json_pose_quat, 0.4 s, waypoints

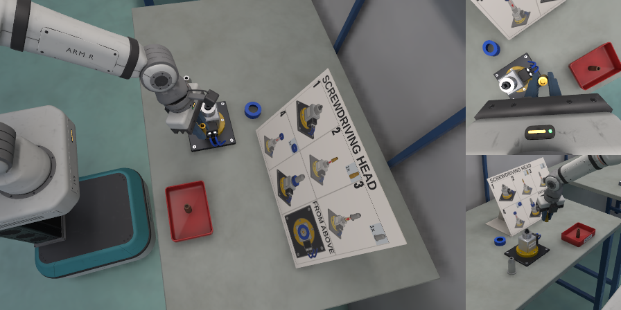R 568 -71 156, 30 -17 -94, -49 -87 0, 18. Camera 525 -422 806, 14 38 -92, 96 -26 4
{"arm": {"position": [0.568, -0.071, 0.156], "rotation": [0.046, 0.952, -0.248, 0.172], "gripper": 0.018}}

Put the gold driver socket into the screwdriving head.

{"arm": {"position": [0.599, 0.014, 0.161], "rotation": [0.032, 0.971, -0.137, 0.196], "gripper": 0.008}}
